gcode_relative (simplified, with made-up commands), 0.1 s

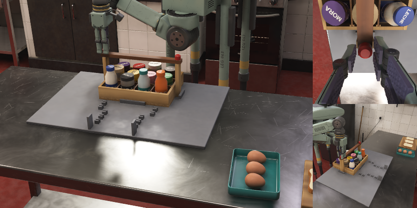R 560 -156 1063, 0 0 -100, 97 25 0, 27. Base. Camera 1924 971 1738, -74 -49 -47, -54 84 -3

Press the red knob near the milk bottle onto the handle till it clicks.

G4 P0
